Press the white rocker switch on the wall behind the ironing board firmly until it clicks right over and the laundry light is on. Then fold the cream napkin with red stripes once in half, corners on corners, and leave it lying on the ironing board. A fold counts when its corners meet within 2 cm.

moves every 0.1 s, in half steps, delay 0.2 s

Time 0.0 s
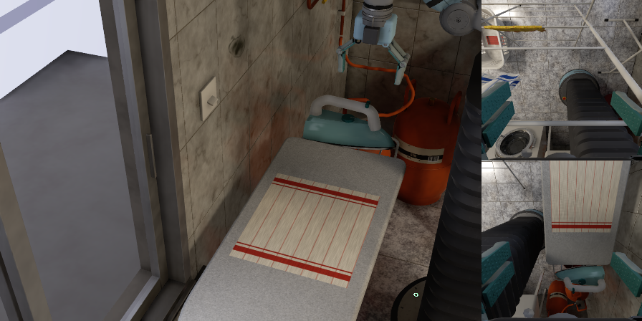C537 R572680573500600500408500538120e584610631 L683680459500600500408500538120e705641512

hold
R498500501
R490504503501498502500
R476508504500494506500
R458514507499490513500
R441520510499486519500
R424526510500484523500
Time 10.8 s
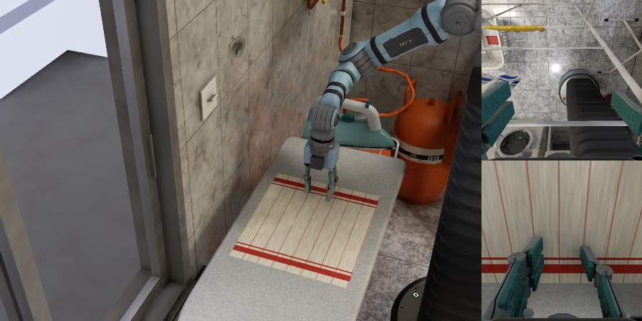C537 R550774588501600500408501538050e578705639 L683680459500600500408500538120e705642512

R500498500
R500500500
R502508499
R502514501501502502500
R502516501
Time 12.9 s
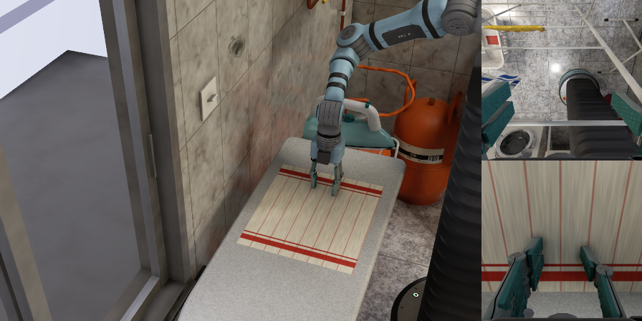C537 R556779600499600499408500539050e577696650 L683680459500600500408500538120e705642512

hold
hold
R501494504506502500500
R501484502510506499490
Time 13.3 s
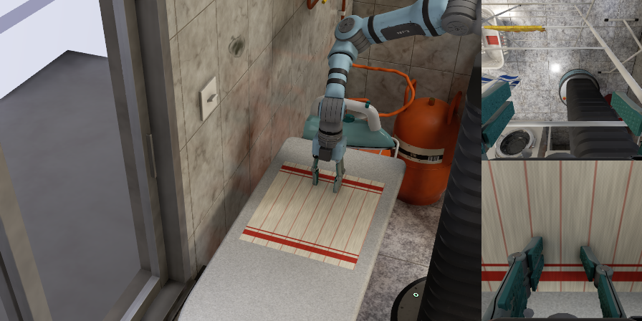C537 R557779602499600499408500538050e576692652 L683680459500600500408500538120e705642512

R500472492511510501472
R501466481509512502500
R501470466504518501500
R503478456498524501500
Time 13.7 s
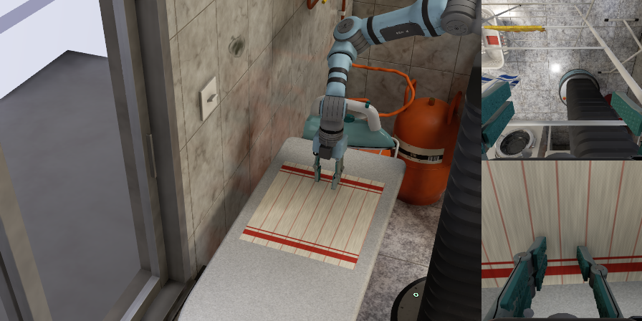C537 R557774601499600505410497543033e575692651 L683680459500600500408500538120e705642512

R503484449494530502500
R502486448494534502500
R500488446494536500500
R500490446494536500500
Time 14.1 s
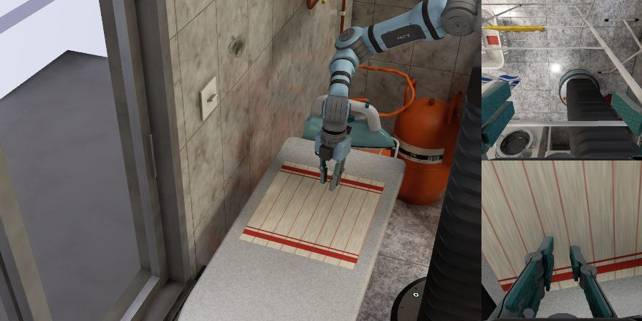C537 R557770593499600505418497557022e576697646 L683680459500600500408500538120e705642512

R502492448494534502500
R502492448494534502500
R501492450496536499500
R501492450498538499500
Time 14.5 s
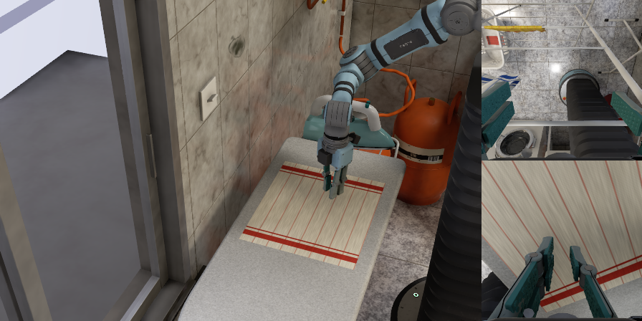C537 R557767580500600500439499579022e579706637 L683680459500600500408500538120e705642512

R501490450498536501500
R501490450498536501500
R501492450500536500500
R502492448500536500500
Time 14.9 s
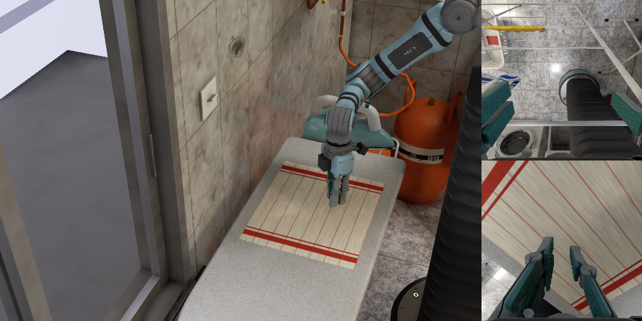C537 R558766571501600499459501591022e582713626 L683680459500600500408500538120e705642512

R502490448500536500500
R502490448499536498500
R502490446499536498500
R501490444500536500500
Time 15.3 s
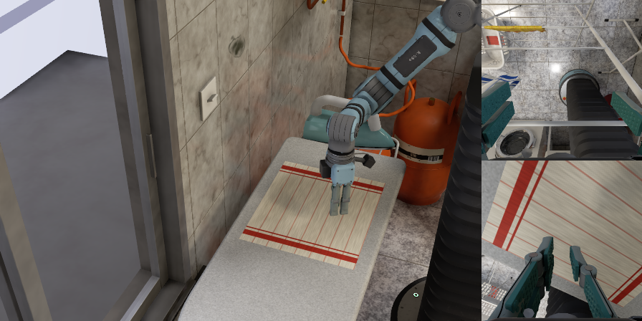C537 R558764560501600499486501599022e585716613 L683680459500600500408500538120e705642512

R501490442501534502500
R503492441500532500500
R503498443498530501500
R505506443499526502500
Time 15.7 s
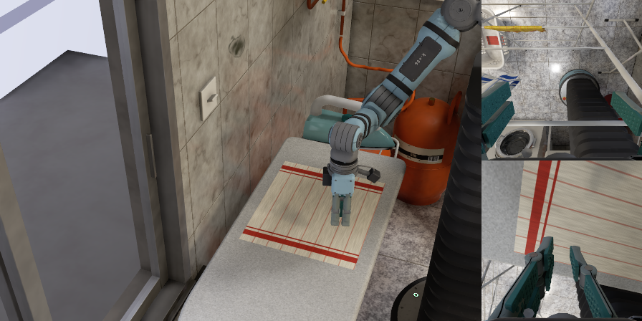C537 R558762546502600500516500599022e588716598 L683680459500600500408500538120e705642512

R509518448499520502500
R512532453499516502500
R514542459499512504500
R513544465499508504500
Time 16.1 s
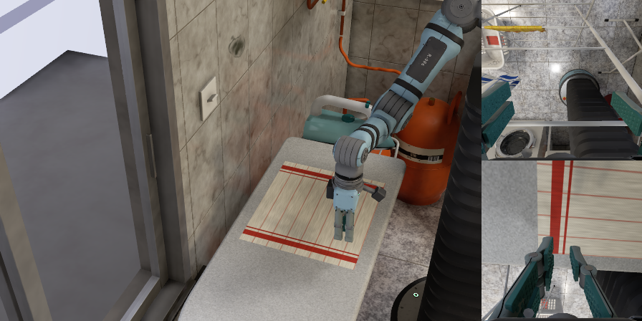C537 R560764534503600499533500594022e592712585 L683680459500600500408500538120e705642512

R508536475501504504500
R504524484503500503500
R502512491
R501504498
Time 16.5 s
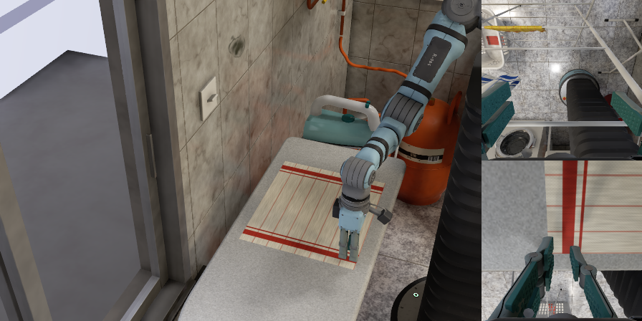C537 R563773528501600501539498592022e596709577 L683680459500600500408500538120e705642512

hold
R501500502500500500500
hold
hold
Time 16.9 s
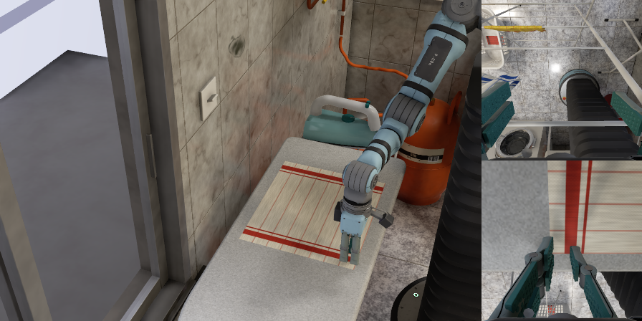C537 R563774527500600502538498592022e596708575 L683680459500600500408500538120e705642512

R500502500
R498508501
R498516499498500501500
R498518499496500501500
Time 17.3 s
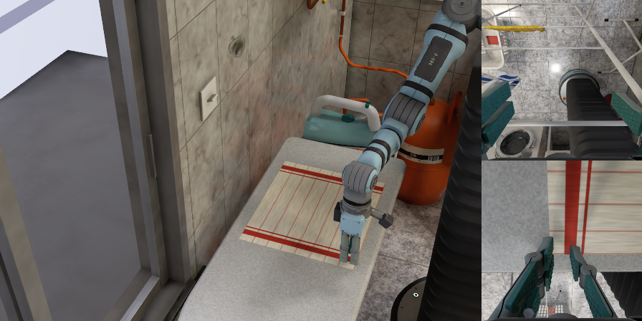C537 R563774527500600502538498592022e596708575 L683680459500600500408500538120e705642512

R499516498
R500512500
R500508500
R500506500
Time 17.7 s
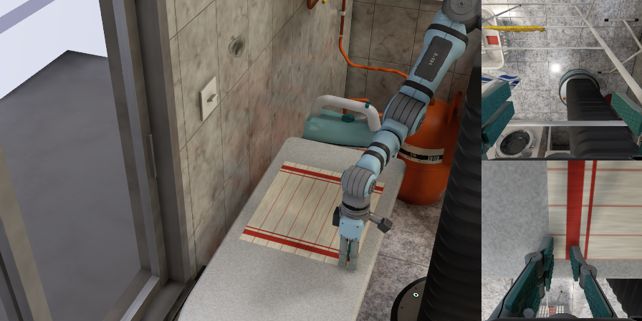C537 R562778527500600501538499592022e596708575 L683680459500600500408500538120e705642512

R500504500
R500506500
R500506500500500500495
R501506502
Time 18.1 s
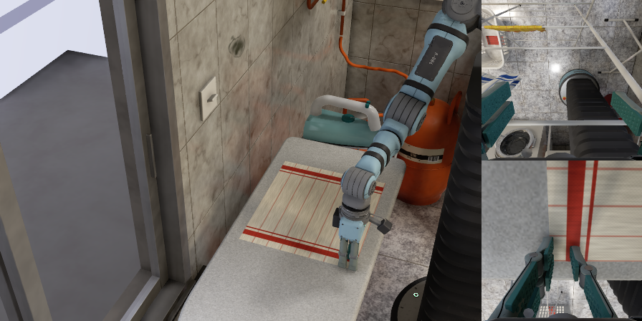C537 R562779527500600500538500592022e596707574 L683680459500600500408500538120e705642512

R501506504498500501491
R502506506
R502504506500500500496
R502506508
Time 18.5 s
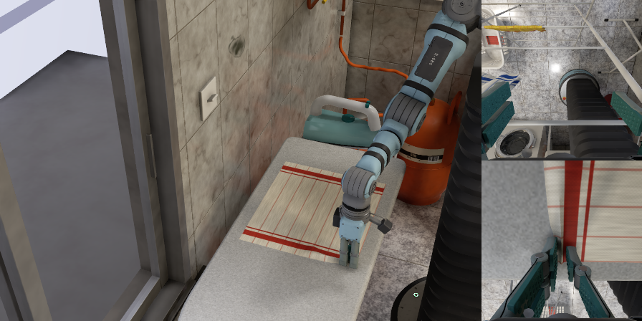C537 R563779527500600500538500592011e596708575 L683680459500600500408500538120e705642512

R502504508500500500495
R502504508
R504504507
R504506507
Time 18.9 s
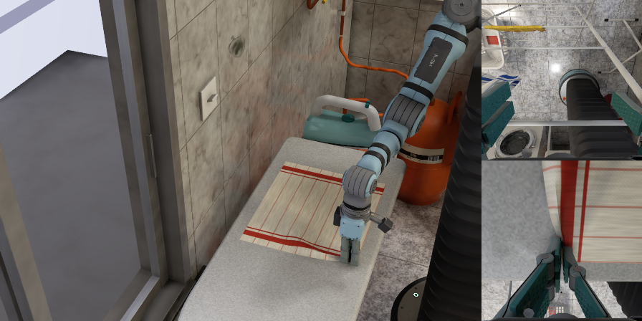C537 R563779528499600500538500592002e597710577 L683680459500600500408500538120e705642512

R502506506
hold
hold
R500494508491504496500
R502478514482508495500
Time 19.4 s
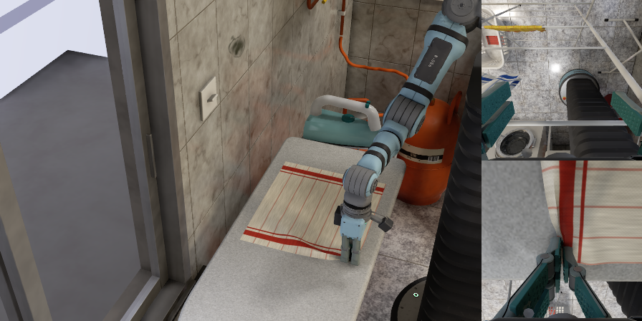C537 R563779529499600500538500592002e597711578 L683680459500600500408500538120e705642512

R505454519480508495500
R510438528484504494500
R514430538488500493500
R518430543490498494500
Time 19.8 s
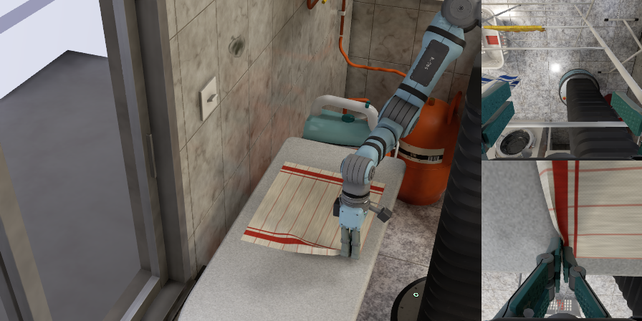C537 R564776530501600491542508591002e596717588 L683680459500600500408500538120e705642512

R520432552495496495500
R525436562499496496500
R529442571504494499500
R534452578506494500500
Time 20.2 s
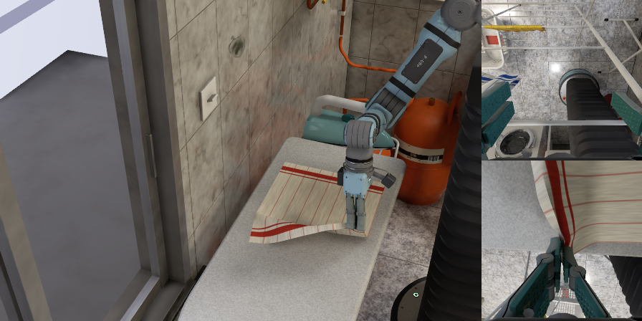C537 R567760538502598481542516589002e591719603 L683680459500600500408500538120e705642512

R535462584511494501500
R536474586515494502500
R538486587517494502500
R539496589517496502500
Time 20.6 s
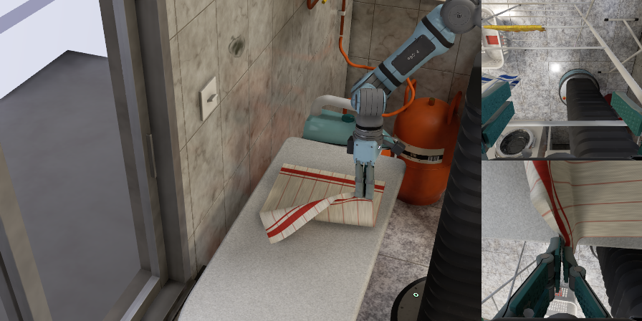C537 R574748556500599483538516591002e584715620 L683680459500600500408500538120e705642512

R538510587518496499500
R536520588520498497500
R535532584518500497500
R534540580517502495500
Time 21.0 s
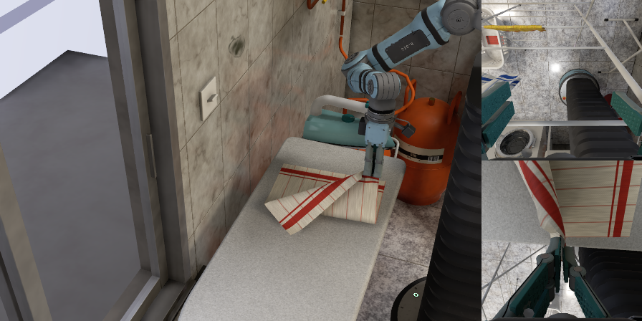C537 R582747574498600494535507593002e579708635 L683680459500600500408500538120e705642512

R530548573513504494500
R525554564509506495500
R522554552503508495500
R517550541497506497500
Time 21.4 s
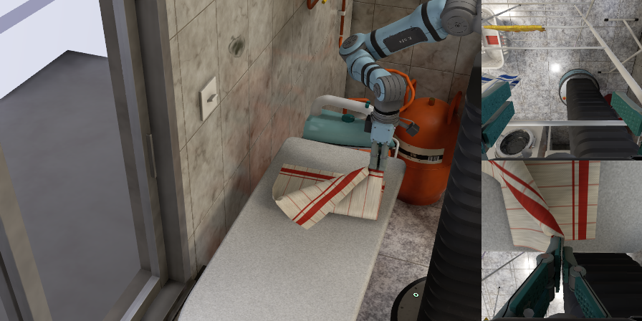C537 R588754589500600504536497593002e580701648 L683680459500600500408500538120e705642512

R512536528492502502500
R509522518488498503500
R505510509492496502500
hold
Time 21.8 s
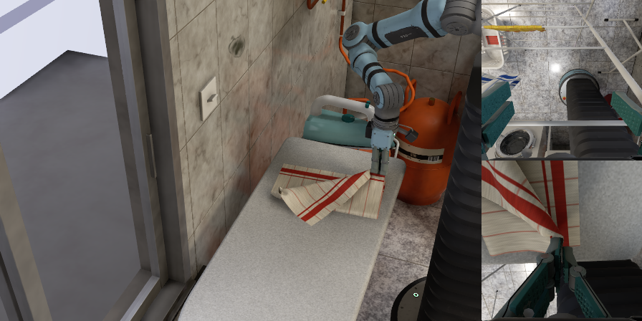C537 R592766600501600503540497592002e583698657 L683680459500600500408500538120e705642512

hold
hold
hold
hold
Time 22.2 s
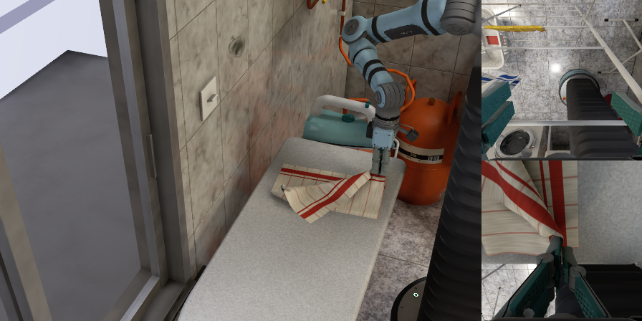C537 R593767601500600500538500592002e582694658 L683680459500600500408500538120e705642512

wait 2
R505512503500496500500
R507524504500492500500
R510534508500492500500
R510538508500494500500
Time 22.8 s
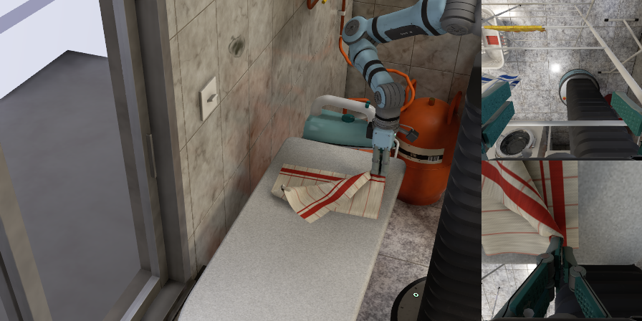C537 R593768601500600500538500593002e584696659 L683680459500600500408500538120e705642512

R508532506501494502500
R503522503501494502520
R501510502
R500504500
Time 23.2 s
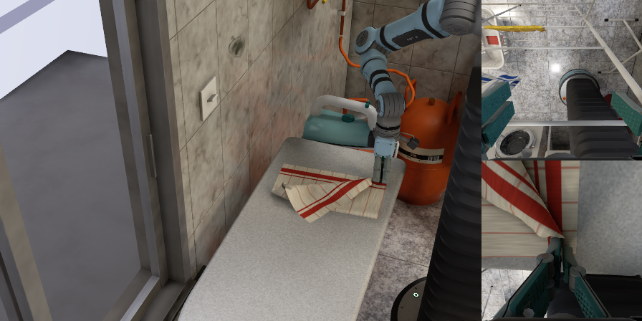C537 R595776603500600500532500595002e593705661 L683680459500600500408500538120e705642512

hold
hold
hold
hold
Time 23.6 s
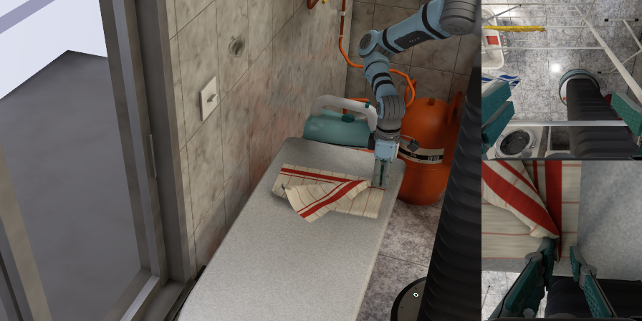C537 R595778603500600500531500595022e595707661 L683680459500600500408500538120e705642512

R500488500503502497500
R500474500509502495500
R497460497511494495500
R490450492510486497500
R476444482507478502500
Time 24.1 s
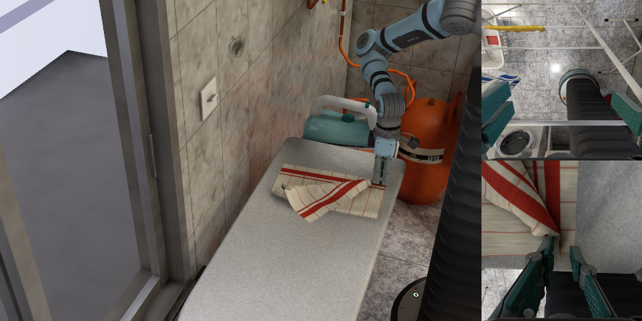C537 R595774603502600504531496595022e592706660 L683680459500600500408500538120e705642512

R464446473503472505500
R452460467502472506500
R443472464499472504500
R441484464499470502500
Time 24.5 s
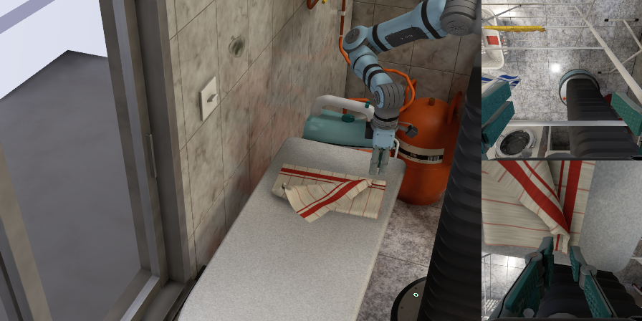C537 R589762598499600508514492599022e583700654 L683680459500600500408500538120e705642512

R441494466499468502500
R442502468497468503500
R444506470496466501500
R445506471498464501500
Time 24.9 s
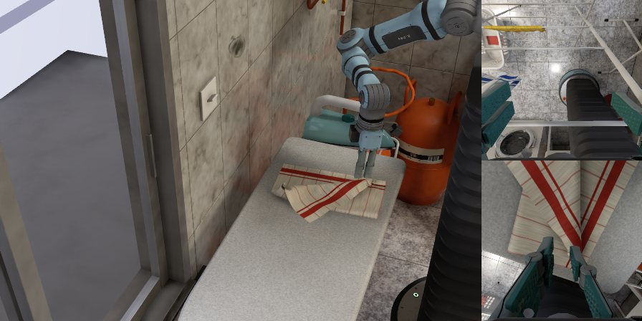C537 R577760591496600507492493599022e578699647 L683680459500600500408500538120e705642512

R447506471496464501500
R446506469496464501500
R447508471496466501500
R444510470496466501500
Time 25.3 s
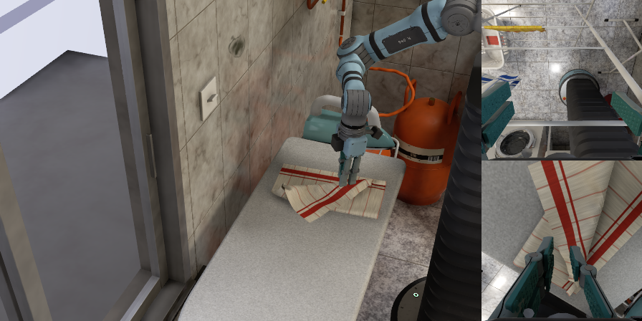C537 R565761584496600504467495594022e577702642 L683680459500600500408500538120e705642512

R446512469494468502500
R450520468494474502500
R454528469496480501500
R459534470496486501500
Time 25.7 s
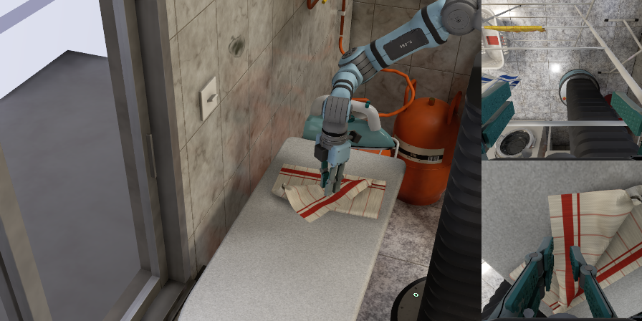C537 R553763578497600500445498584022e578706634 L683680459500600500408500538120e705642512

R463534471498490501500
R473530476499494498500
R483520484503496497500
R492510492504496499500
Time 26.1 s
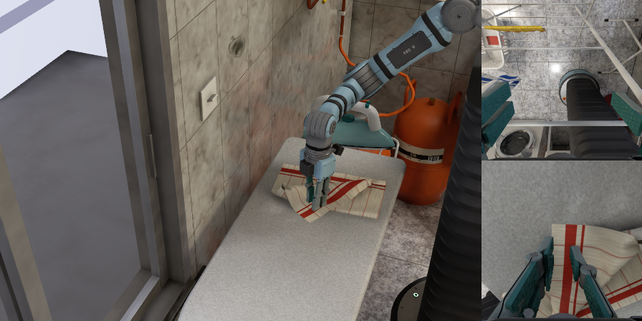C537 R545770572499600499438501578022e580711623 L683680459500600500408500538120e705642512

hold
hold
hold
hold
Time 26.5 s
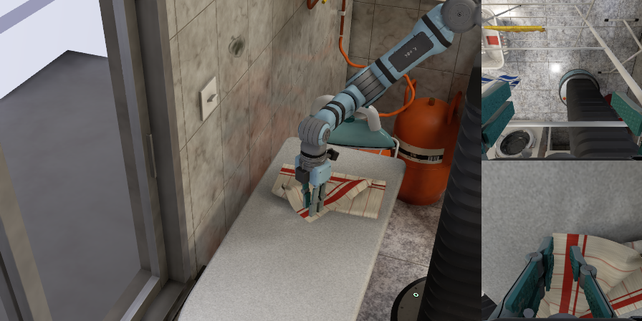C537 R543772570502600501436501577022e580712616 L683680459500600500408500538120e705642512

R500502500
R498512499500502500500
R496520499498504501500
R496524499499504502500
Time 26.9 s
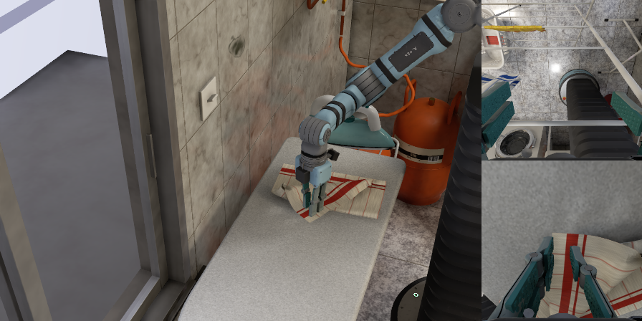C537 R543773570501600501436500577022e580712616 L683680459500600500408500538120e705642512

R498522501
R498514501
R500506500
R500504500
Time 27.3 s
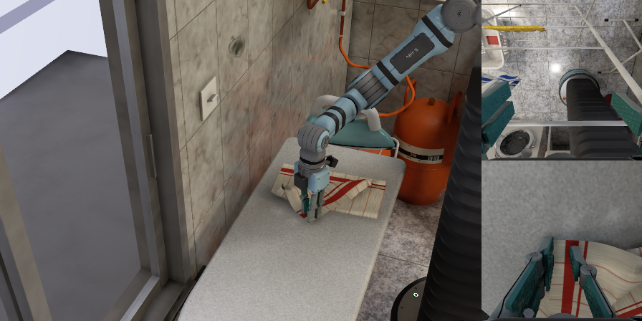C537 R542777570501600500438500578022e582713615 L683680459500600500408500538120e705642512

R500504500
R500506500
R500506500500500500495
R499506502
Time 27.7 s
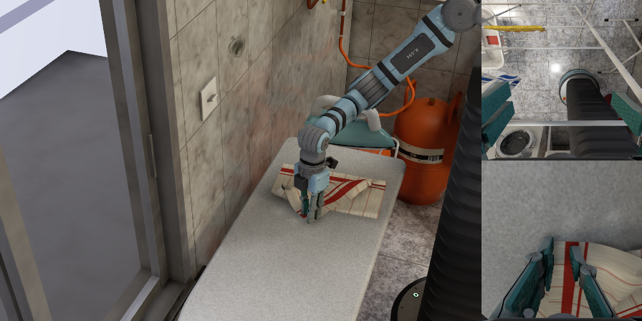C537 R542778570500600500438500578022e582713614 L683680459500600500408500538120e705642512

R497504503500500500490
R495504505
R495504505500500500497
R496506507
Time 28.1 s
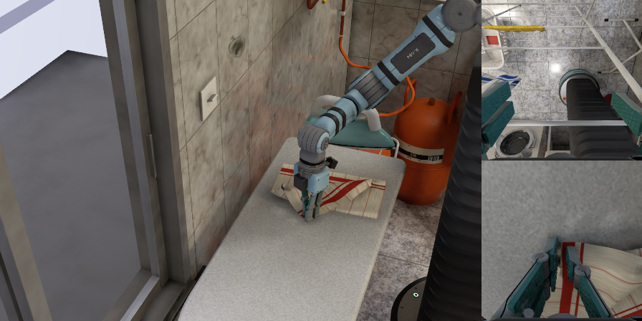C537 R542779571500600500438500578010e582713614 L683680459500600500408500538120e705642512

R496504507500500500495
R494504508
R493504506
R495504505
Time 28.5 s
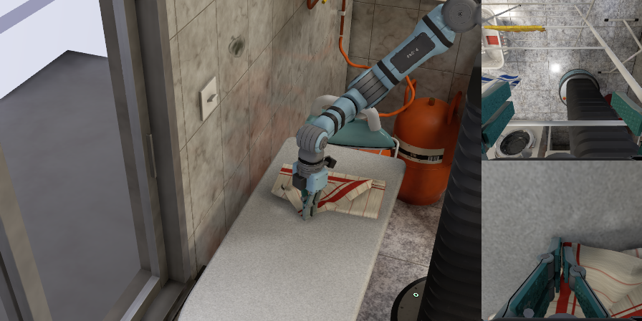C537 R541779572500600500438500578002e581713615 L683680459500600500408500538120e705642512

R497506505
hold
hold
R498494507495510497500
R497480511490520494500
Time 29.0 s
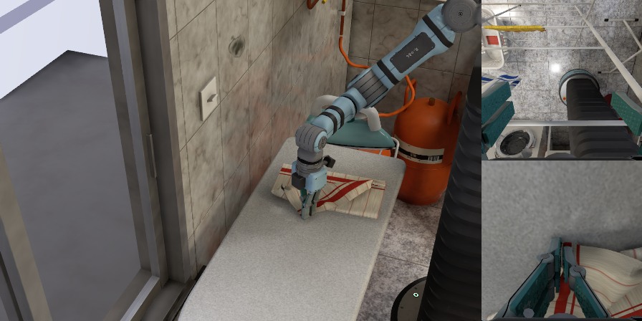C537 R541779572500600500438500578002e581713615 L684680459500600500408500538120e705642512

R495460520492524492500
R493444529495524491500
R494438539501524489500
R492438548508526490500
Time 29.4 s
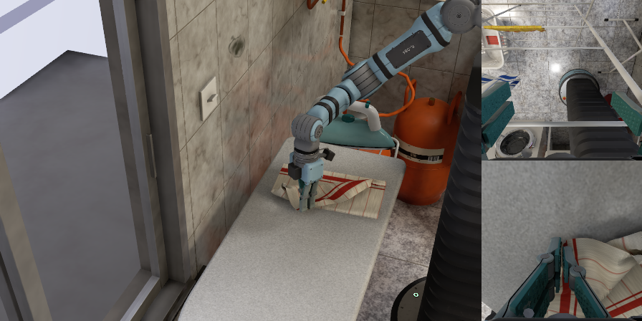C537 R540775574502600495447505585002e579710622 L683680459500600500408500538120e705642512

R490446556511526489500
R487454566514528490500
R486466570514530492500
R487478574517530493500
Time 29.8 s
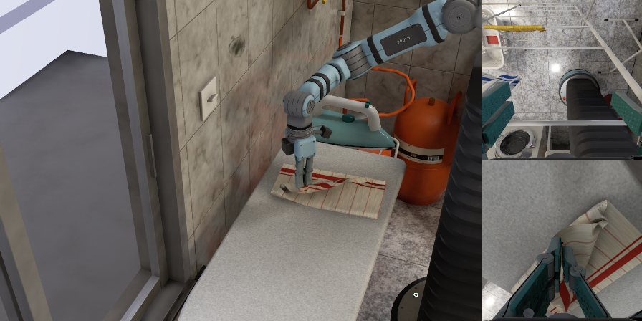C537 R538761586508600498467504594002e573700631 L683680459500600500408500538120e705642512

R487490574517532495500
R487498574516532498500
R487510576516532500500
R488520572515532502500
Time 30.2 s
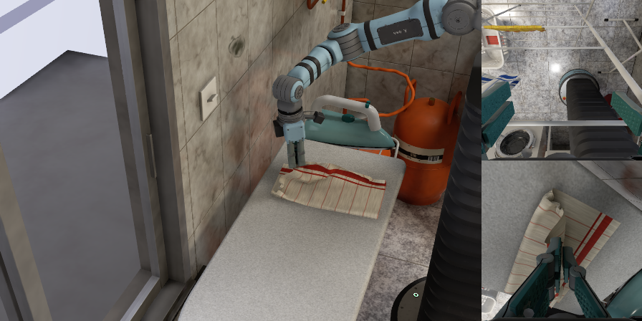C537 R534757601513599507490495599002e569690638 L683680459500600500408500538120e705642512

R489532567511532503500
R490538561507530504500
R491542550502526506500
R494540541498522509500
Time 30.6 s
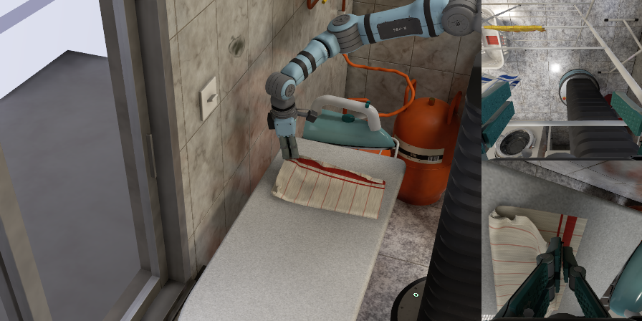C537 R532763616515598512513486598002e569686642 L683680459500600500408500538120e705642512

R497532528496518507500
R498520515495516505500
R500508506
R501502502499502502500
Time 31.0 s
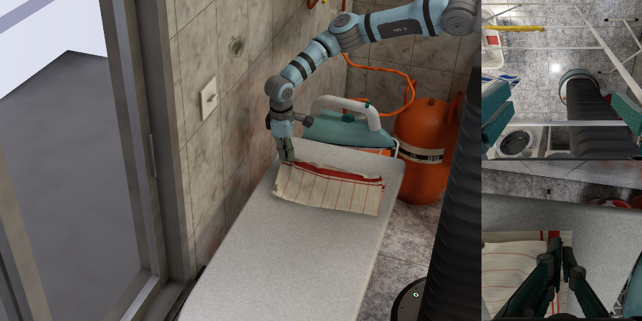C537 R530770624512599508529489595002e570687645 L683680459500600500408500538120e705642512

hold
hold
R500500500
hold
hold
